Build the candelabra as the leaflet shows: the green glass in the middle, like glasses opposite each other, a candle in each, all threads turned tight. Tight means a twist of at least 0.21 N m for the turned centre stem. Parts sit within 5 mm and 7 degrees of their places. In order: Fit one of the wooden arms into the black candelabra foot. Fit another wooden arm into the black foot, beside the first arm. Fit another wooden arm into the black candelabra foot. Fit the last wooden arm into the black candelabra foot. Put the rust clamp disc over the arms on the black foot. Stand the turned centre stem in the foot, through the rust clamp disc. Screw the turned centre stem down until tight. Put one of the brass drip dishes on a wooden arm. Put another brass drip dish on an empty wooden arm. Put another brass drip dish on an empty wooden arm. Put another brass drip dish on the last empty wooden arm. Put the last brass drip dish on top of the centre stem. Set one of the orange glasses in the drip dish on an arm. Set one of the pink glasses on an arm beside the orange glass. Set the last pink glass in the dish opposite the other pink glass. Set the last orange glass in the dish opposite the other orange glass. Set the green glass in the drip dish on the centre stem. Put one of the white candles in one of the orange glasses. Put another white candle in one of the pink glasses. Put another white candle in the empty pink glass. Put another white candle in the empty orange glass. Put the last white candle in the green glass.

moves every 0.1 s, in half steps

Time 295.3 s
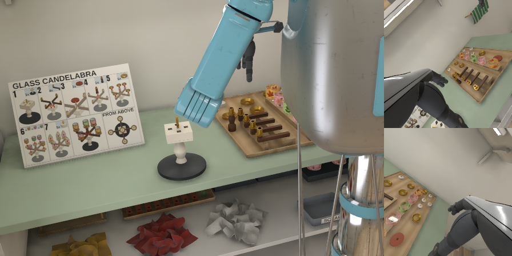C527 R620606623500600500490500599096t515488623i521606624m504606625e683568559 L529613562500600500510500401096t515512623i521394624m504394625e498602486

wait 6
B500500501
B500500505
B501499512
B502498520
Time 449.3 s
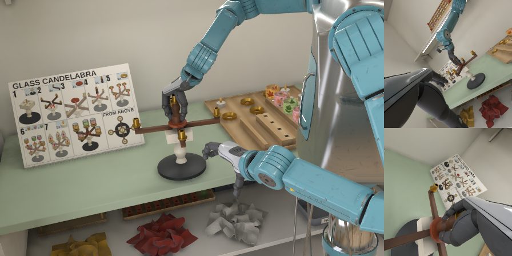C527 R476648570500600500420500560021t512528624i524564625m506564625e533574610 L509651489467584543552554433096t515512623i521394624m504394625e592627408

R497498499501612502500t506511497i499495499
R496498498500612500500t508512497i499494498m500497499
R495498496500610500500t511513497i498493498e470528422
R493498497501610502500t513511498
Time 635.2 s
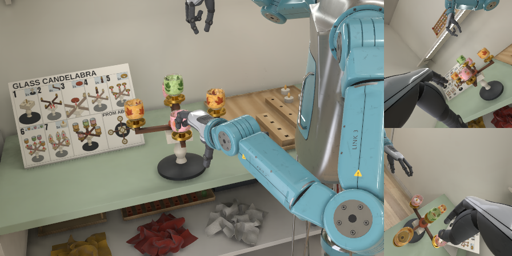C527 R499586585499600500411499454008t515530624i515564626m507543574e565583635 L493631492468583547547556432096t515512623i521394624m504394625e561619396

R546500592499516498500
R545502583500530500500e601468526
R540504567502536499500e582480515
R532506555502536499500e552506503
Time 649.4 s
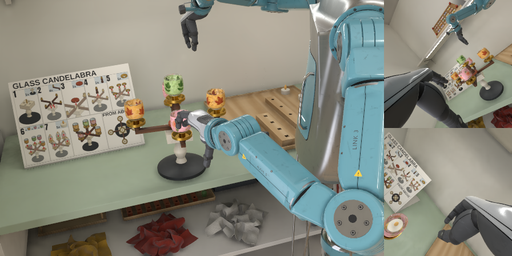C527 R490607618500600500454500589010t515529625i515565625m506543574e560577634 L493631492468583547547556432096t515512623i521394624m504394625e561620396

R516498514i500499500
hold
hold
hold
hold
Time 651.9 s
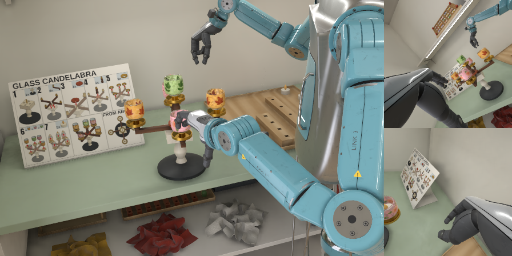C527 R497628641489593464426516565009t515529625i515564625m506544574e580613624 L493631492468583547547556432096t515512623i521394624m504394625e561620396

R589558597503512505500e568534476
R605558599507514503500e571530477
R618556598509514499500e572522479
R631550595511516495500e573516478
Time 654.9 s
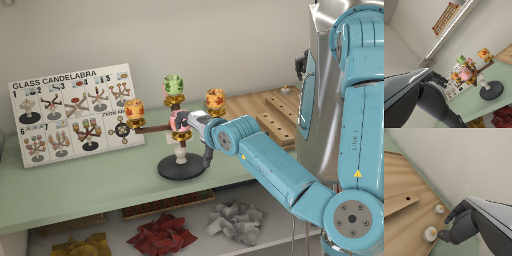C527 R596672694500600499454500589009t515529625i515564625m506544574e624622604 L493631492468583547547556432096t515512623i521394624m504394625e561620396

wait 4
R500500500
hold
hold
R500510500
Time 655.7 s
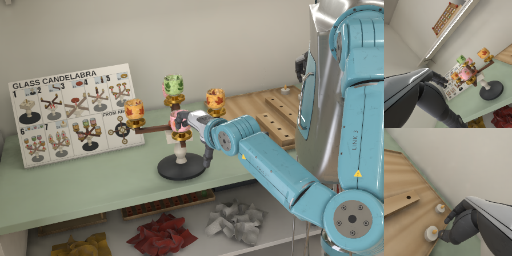C527 R596673694500600499454500589009t515529625i515564625m506544574e624622604 L493631492468583547547556432096t515512623i521394624m504394625e561620396

R500524500
R500536500502500499500
R500540500
R500534500
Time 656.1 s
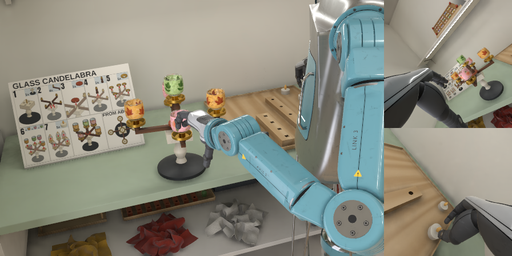C527 R596680694500600500454500589009t515529625i515564625m506544574e622623603 L493631492468583547547556432096t515512623i521394624m504394625e561620396

R500524500t500505499i500498500
R500514500t500507499i500495500
R500506500t500506500
R500502500t500504500i500495500
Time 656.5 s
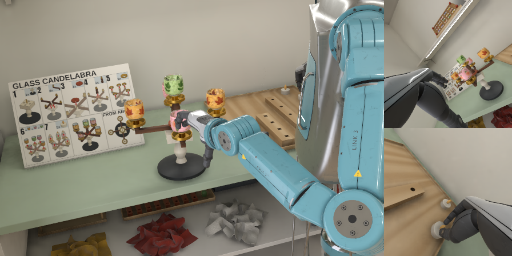C527 R596683694500600500454500589002t515535624i516560625m506544574e621624604 L493631492468583547547556432096t515512623i521394624m504394625e561620396

Rt500504500i500495500
Rt500505500i500495500
Rt500502499i500498499
Rt501505498i501495498m500500498
Rm500500497
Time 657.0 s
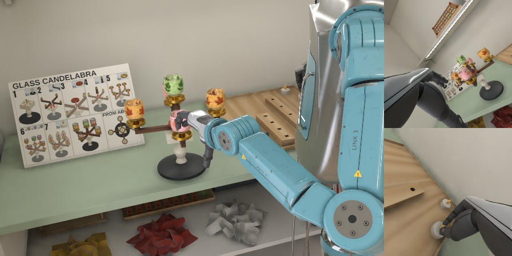C527 R596683694500600500454500589000t515537625i516557626m506544574e621624604 L493631492468583547547556432096t515512623i521394624m504394625e561620396

Rt501506498i501494498
Rm500500497
Rm500500497
Rm500500497
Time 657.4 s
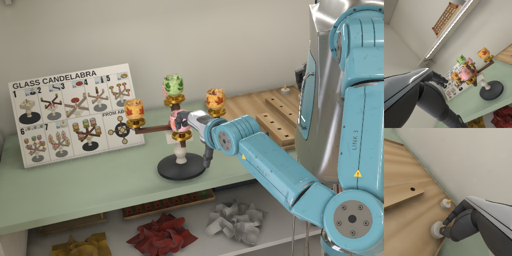C527 R596683694500600500454500589000t515537624i516557625m506544570e621624604 L493631492468583547547556432096t515512623i521394624m504394625e561620396

R498498501
R497484499500498500500m500500497
R488466496500494500500
R464452485500482500500
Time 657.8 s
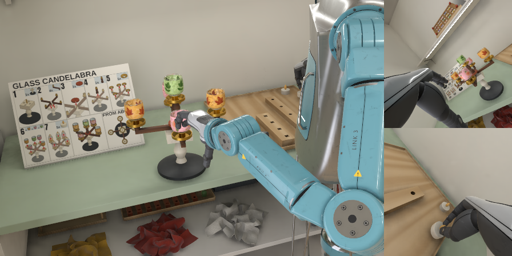C527 R594678693500600500451500587000t515537624i516557625m506544567e622623604 L493631492468583547547556432096t515512623i521394624m504394625e561620396

R439444474500472500500
R425440467500466500500
R419440461498464501500e499498506
R417442455498464501500
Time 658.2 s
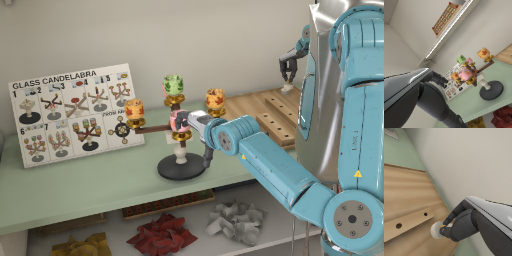C527 R578666685500600500431500572000t515537624i516557625m506544566e623623604 L493631492468583547547556432096t515512623i521394624m504394625e561620396

R417444451498464501500
R419446447498464501500
R423448445498464501500
R425448441500464500500
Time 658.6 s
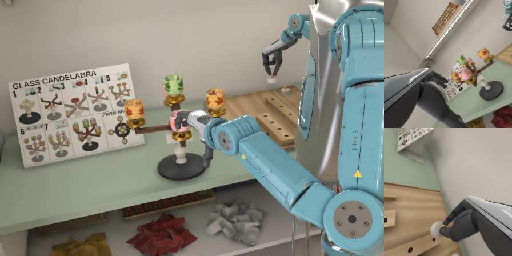C527 R560654674500600500414500551000t515537624i516557625m506544566e623621606 L493631492468583547547556432096t515512623i521394624m504394625e561620396

R426450438500464500500
R426450435498464501500
R430452433498464501500
R432452429498464501500
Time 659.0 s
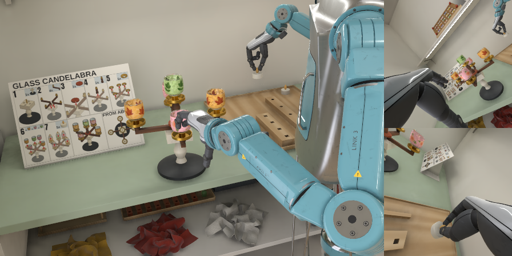C527 R546644661500600501404500529000t515537624i516557625m506544566e620619611 L493631492468583547547556432096t515512623i521394624m504394625e561620396

R434454425498464501500
R438456423498464501500
R439456422498464501500
R442458418498464501500
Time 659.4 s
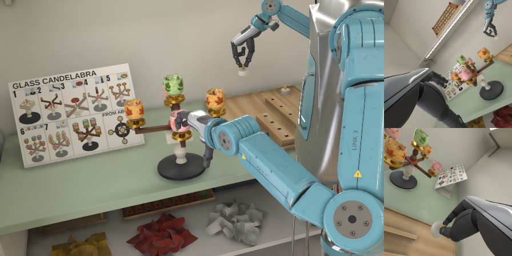C527 R531633642500600500400500499000t515537624i516557625m506544566e614616618 L493631492468583547547556432096t515512623i521394624m504394625e561620396

R444460415500464500500
R448460413500464500500
R451462410497464499500
R454466408497466499500
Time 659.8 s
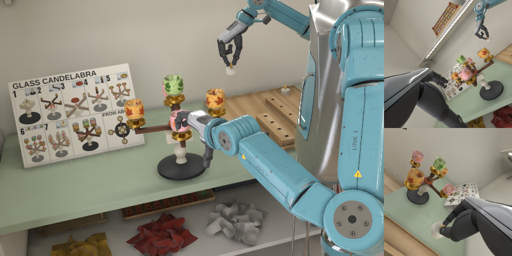C527 R521626625501600501403501475000t515537624i516557625m506544566e605611625 L493631492468583546547556432096t515512623i521394624m504394625e561620396

R458468406498464501500e447480524
R460468402498464501500
R463470400498464501500
R468476397498464501500
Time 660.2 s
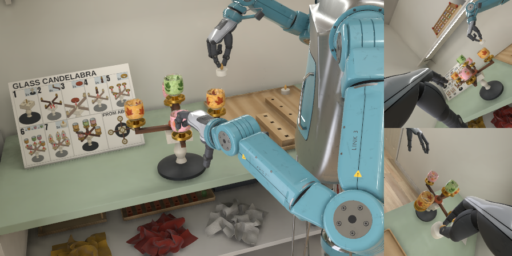C527 R512619602501600501415501448000t515537624i516557625m506544566e593605631 L493631492468583546547556432096t515512623i521394624m504394625e561620396

R472480395497464502500e426496499
R477486396497466502500e422510485
R481492401498468501500e426516476
R488504425498478501500
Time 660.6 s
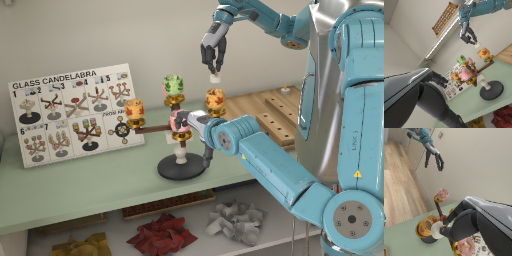C527 R507616580500600501430501428000t515537624i516557625m506544566e576605628 L493631492468583546547556432096t515512623i521394624m504394625e561620396

R494512452498488501500
R500510477
hold
hold
hold
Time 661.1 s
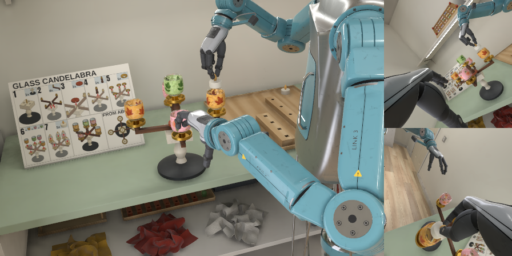C527 R507618576500600500432500426000t515537624i516557625m506544566e573607626 L493631492468583547547556432096t515512623i521394624m504394625e561620396

hold
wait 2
R498514501
R497528499
R497540499
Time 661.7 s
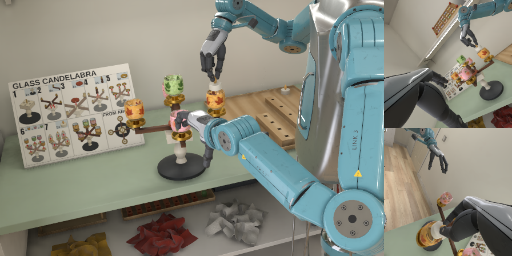C527 R507621576500600500432500426000t515537624i516557625m506544566e574608626 L493631492468583547547556432096t515512623i521394624m504394625e561619396

R500548500
R500548500
R500542500
R500528500
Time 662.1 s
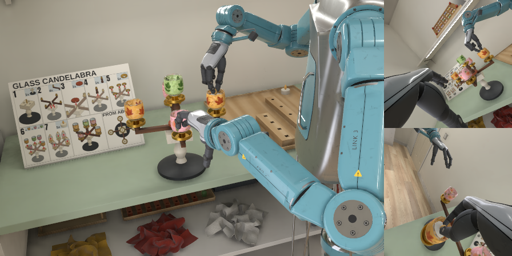C527 R506630576500600500432500426000t515537624i516557625m506544566e579612624 L493631492468583547547556432096t515512623i521394624m504394625e561619396

R500516500
R500508500
hold
hold
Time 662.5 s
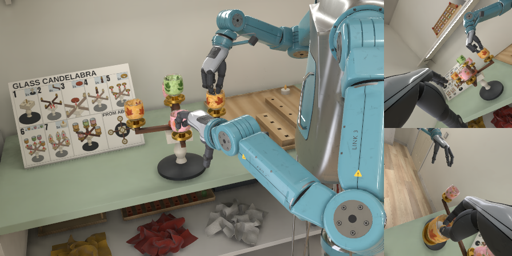C527 R507633576500600500432500426000t515537624i516557625m506544566e580612624 L493631492468583547547556432096t515512623i521394624m504394625e561619396

R500496500t500504499i500496499
R500490500t500501500i500499500
R500474500t500499500i500501500
R500462504500502500500t500499500
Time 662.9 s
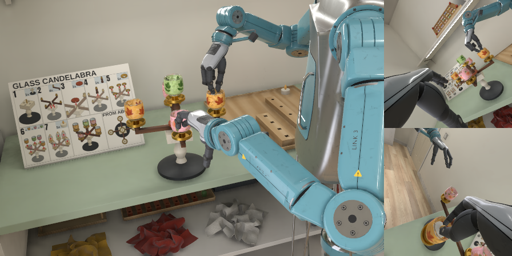C527 R507629576500600500432500426000t515536624i516558626m506544566e579611625 L493631492468583547547556432096t515512623i521394624m504394625e561620396

R504464533500514500500t500498500i500502500
R508476566500528500500t500498500i499503500e537480522
R515490585500534500500t500495500i499506500m500500502e558482520
R517500591500536500500m500499505e567484517
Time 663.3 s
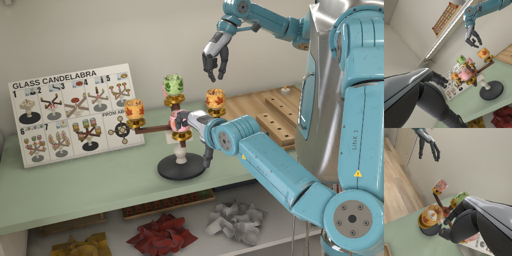C527 R508625588500600500421500439004t515533624i515560626m506544567e585607629 L493631492468583547547556432096t515512623i521394624m504394625e561620396

R521506593500538500500m500499505e567490510
R522508592502538499500m500500505e564500500
R526512590502538499500m500500502
R529514591502538499500t500499500m500500502
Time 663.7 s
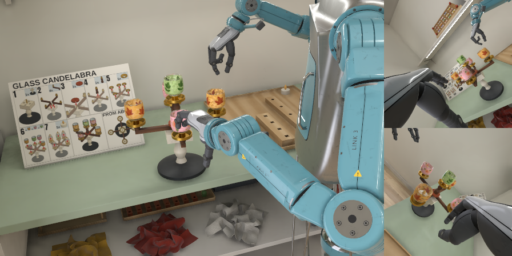C527 R514627610500600499406500467008t515531624i515564626m506543573e599607629 L493631492468583547547556432096t515512623i521394624m504394625e561620396

R530516590502538499500
R532518589502538499500
R534520588500538500500
R535520586500538500500
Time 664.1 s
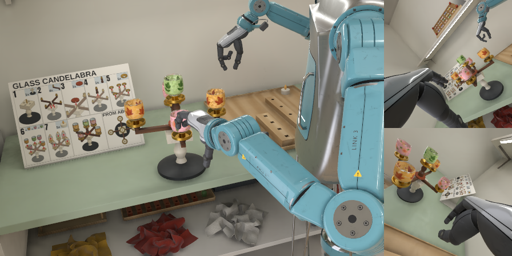C527 R521631630500600499400500495008t515530624i515564626m506543574e609610624 L493631492468583547547556432096t515512623i521394624m504394625e561620396

R537522585502536499500
R539524584502536499500
R540524583502538499500
R541524581502538499500
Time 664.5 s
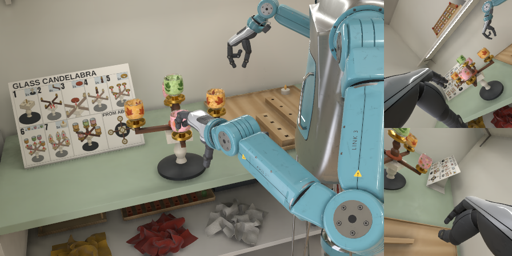C527 R530636648500600499403500523008t515530624i515564626m506543574e615613620 L493631492468583547547556432096t515512623i521394624m504394625e561620396

R543526579502538499500
R544528578502538499500
R546530577501538502500
R549530578501538502500
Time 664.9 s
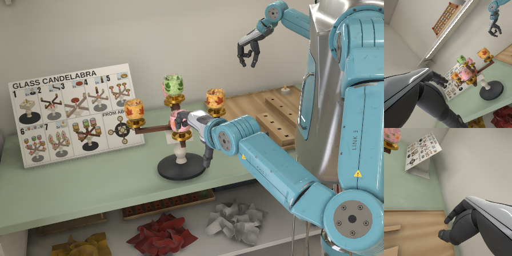C527 R540642665499600499413500550008t515530624i515564626m506543574e618615616 L493631492468583547547556432096t515512623i521394624m504394625e561620396

R549532575502538499500
R548532573502536499500
R550532572502538499500
R554534570502538499500
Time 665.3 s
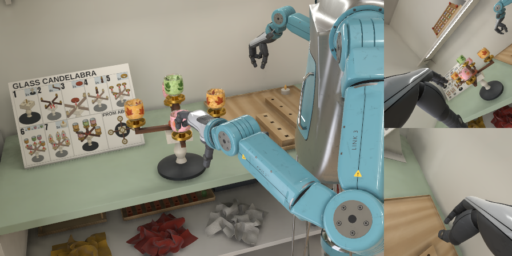C527 R551649681500600500431500572008t515530624i515564626m506543574e618617615 L493631492468583547547556432096t515512623i521394624m504394625e561620396

R555536569500538500500
R555536569500538500500
R556538566502538499500
R558540565502536499500
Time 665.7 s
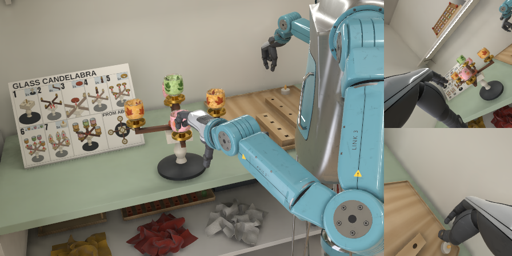C527 R562656694500600499451501587008t515530624i515564626m506543574e615617615 L493631492468583547547556432096t515512623i521394624m504394625e561620396

R558542563502536499500
R557542561502538499500
R556546555502536499500
R551546548502532499500
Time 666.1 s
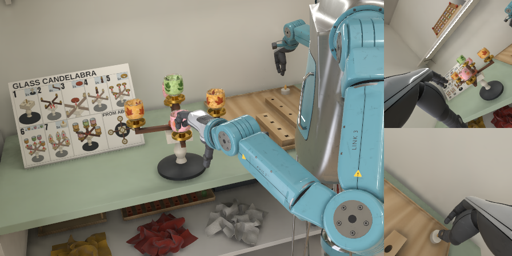C527 R575666707500600499476501597008t515530624i515564626m506543574e611617618 L493631492468583547547556432096t515512623i521394624m504394625e561620396

R537540533502522499500
R523532521502512499500
R511516510
hold
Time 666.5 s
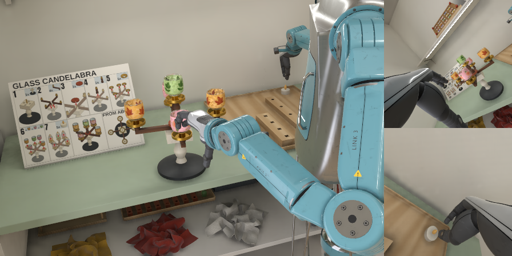C527 R581673712500600500487500599008t515530624i515564626m506543574e607615620 L493631492468583547547556432096t515512623i521394624m504394625e561620396

R500500500
hold
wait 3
R500510500
R500524500
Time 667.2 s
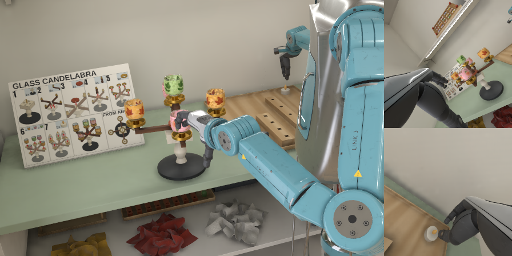C527 R581674712500600500487500599008t515530624i515564626m506543574e607616620 L493631492468583547547556432096t515512623i521394624m504394625e561620396

R498536501501500502500
R498540501
R500534500
R500524500t500503500i500496500
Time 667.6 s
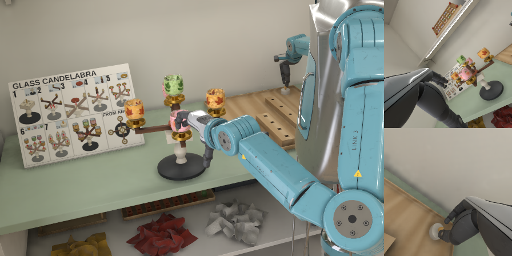C527 R581681712500600500487500599008t515530624i515564626m506543574e604616621 L493631492468583547547556432096t515512623i521394624m504394625e561620396

R500514500t501505500i501494500
R500506500i501494500
Rt500504500i501494500
Rt500504500i501494500
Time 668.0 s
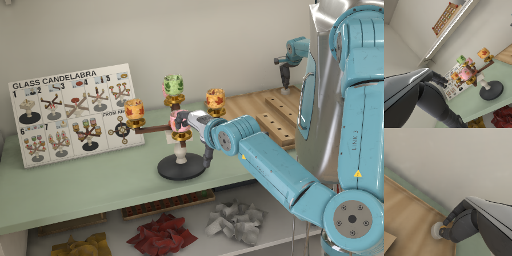C527 R581683712500600500487500599001t515534624i516558626m506543574e603616621 L493631492468583547547556432096t515512623i521394624m504394625e561620396

Rt500504500i501494500
Rt500502499i500496498
Rt500505498i500494497m500500498
Rm500500497
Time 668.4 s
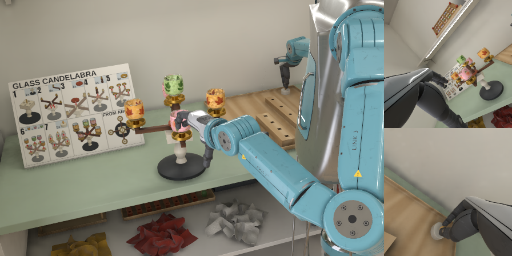C527 R581683712500600500487500599000t515535625i516555626m506543574e603616621 L493631492468583547547556432096t515512623i521394624m504394625e561620396

Rt501508498i501494498m500500497
Rm500500497
Rm500500497
hold
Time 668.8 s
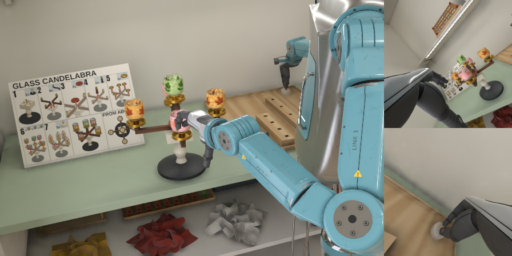C527 R581683712500600500487500599000t515536624i516555626m506543570e603616621 L493631492468583547547556432096t515512623i521394624m504394625e561620396

R500498500t501506498m500500497
R499482498500498500500
R495462496500496500500
R481442481500488500500
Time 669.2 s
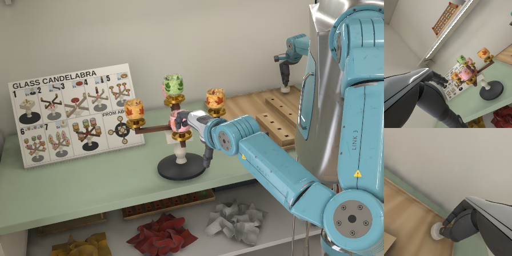C527 R581681712500600500486500599000t515536624i516555626m506543567e605616620 L493631492468583547547556432096t515512623i521394624m504394625e561620396

R463426464500480500500
R449422449500476500500
R442426442498474501500
R439432437497474499500
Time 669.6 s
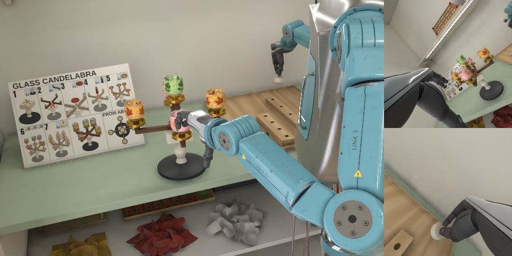C527 R572665704500600501472499596000t515536624i516555626m506543566e613618615 L493631492468583547547556432096t515512623i521394624m504394625e561620396

R437436433499474498500
R435440430498474501500
R434442428498474501500
R434442428498474501500
